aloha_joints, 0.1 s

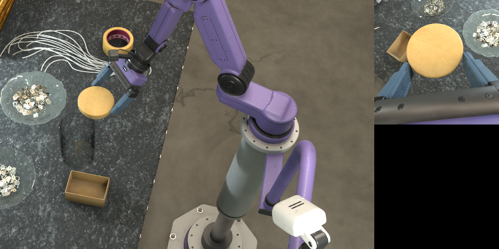R joints 14 0 26 142 108 37 17, 460 14 212, 47 47 -75, 71 -71 0, 93. Camera 244 978 1659, -1 -54 -84, -97 -19 14
[0.241, -0.004, 0.453, 2.477, 1.889, 0.638, 0.298, 0.98]

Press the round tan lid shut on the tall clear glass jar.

[0.143, -0.014, 0.492, 2.425, 1.991, 0.615, 0.303, 0.88]
